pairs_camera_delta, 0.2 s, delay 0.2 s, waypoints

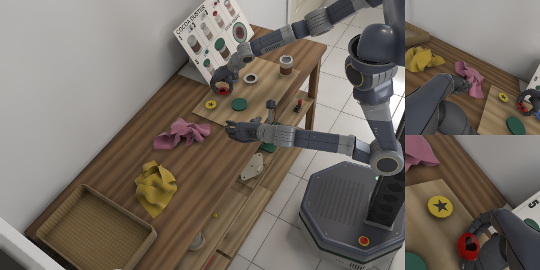R 94 -204 1728, 15 62 77, -96 -9 26, 46, tips 15 16 125, 24 78 126, 6 77 126, -10 40 64, -21 39 58. L 152 -50 1410, 2 -28 96, 98 -16 -7, 96, tips 15 12 123, 21 -106 124, 4 -106 125, -13 -107 122, -28 -104 102. Base. Camera 2053, -15 -62 -77

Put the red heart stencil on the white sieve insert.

R: position x=-3 y=-11 z=-14 rotation rx=+0.0 ry=+0.1 rz=+0.0 grip=-4 thumb thumb_x=+0 thumb_y=+3 thumb_z=+0 index index_x=+0 index_y=-1 index_z=+0 middle middle_x=+0 middle_y=-3 middle_z=-1 ring ring_x=+0 ring_y=+1 ring_z=-2 little little_x=+0 little_y=+0 little_z=-1 | L: position x=+0 y=-1 z=+0 rotation rx=-0.4 ry=+0.1 rz=+0.0 | base forward=+0 left=+0 turn_left=+0.0
